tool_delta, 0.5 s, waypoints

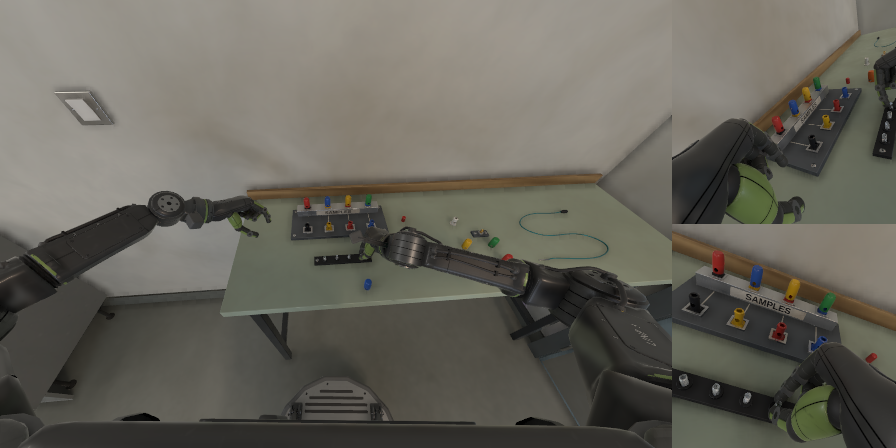R 78 552 371, -31 95 3, 8 -1 100, 0, tips 15 37 124, 16 55 126, 6 44 68, -10 41 60, -22 40 54. L -214 486 419, 45 89 0, -58 29 -76, 22, tips 15 -21 124, 15 -73 125, 6 -44 74, -10 -40 66, -21 -39 60. Base. Camera 580, 0 75 66, 100 0 0

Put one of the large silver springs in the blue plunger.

R508537451500501501500t501507498i501493498m500500499r499501498l500500500 L499500500500500498501t500500500i500500500m500500500r500500499l500500500 B500500500
